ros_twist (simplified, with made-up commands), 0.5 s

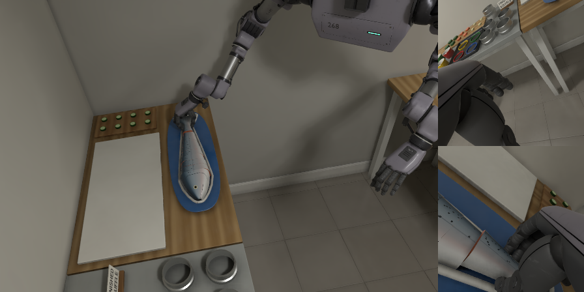R 247 -610 34, -1 -2 -100, 69 -72 1, 30, tips 15 23 125, 22 67 126, 5 67 126, -12 43 56, -28 40 51. L 219 235 149, 0 0 -100, -90 44 0, 96, tips 15 12 123, 26 -105 124, 5 -106 125, -16 -106 122, -40 -102 103. Base. Camera 1107 280 1027, -57 -47 -68, -58 81 -8

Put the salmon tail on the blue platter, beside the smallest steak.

right_twist: {linear: {x: 0.000, y: 0.000, z: -0.001}, angular: {x: 0.00, y: 0.00, z: 0.00}}
right_gripper: {position: 0.040}
right_thumb: {thumb_x: -0.001, thumb_y: -0.016, thumb_z: 0.000}
right_index: {index_x: 0.002, index_y: 0.017, index_z: 0.000}
right_middle: {middle_x: 0.000, middle_y: 0.015, middle_z: 0.000}
right_ring: {ring_x: 0.000, ring_y: 0.000, ring_z: 0.000}
right_little: {little_x: 0.000, little_y: 0.000, little_z: 0.000}
left_twist: {linear: {x: 0.000, y: 0.000, z: 0.000}, angular: {x: 0.00, y: 0.00, z: 0.00}}
left_gripper: {position: 0.096}
left_thumb: {thumb_x: 0.000, thumb_y: 0.000, thumb_z: 0.000}
left_index: {index_x: 0.000, index_y: 0.000, index_z: 0.000}
left_middle: {middle_x: 0.000, middle_y: 0.000, middle_z: 0.000}
left_ring: {ring_x: 0.000, ring_y: 0.000, ring_z: 0.000}
left_little: {little_x: 0.000, little_y: 0.000, little_z: 0.000}
cmd_vel: {linear: {x: 0.000, y: 0.000}, angular: {z: 0.000}}
